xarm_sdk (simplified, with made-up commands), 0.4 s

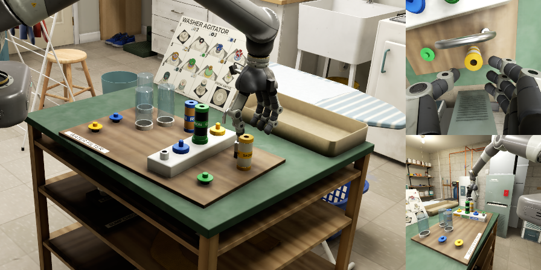R 751 8 153, -1 0 -100, 92 40 -1, 51, tips 0 -39 176, 30 36 178, 0 36 178, -30 36 178. Base. Camera 280 -1326 754, 22 88 -41, 97 -22 5
arm.set_servo_cartesian([751.2, 8.0, 152.6, -179.6, -0.4, 113.4])
arm.set_gripper_position(287)
arm.move_thumb(0.0, -38.5, 176.1)
arm.move_index(30.3, 36.2, 178.4)
arm.move_middle(0.0, 36.2, 178.2)
arm.move_ring(-30.3, 36.2, 178.2)
base.move(0.0, 0.0, 0.0)

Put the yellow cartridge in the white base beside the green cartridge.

arm.set_servo_cartesian([750.7, 8.3, 149.5, -179.9, -0.4, 113.4])
arm.set_gripper_position(288)
arm.move_thumb(0.0, -39.2, 176.1)
arm.move_index(30.3, 36.1, 178.2)
arm.move_middle(0.0, 36.4, 178.2)
arm.move_ring(-30.3, 36.5, 178.2)
base.move(0.1, 0.0, 0.0)
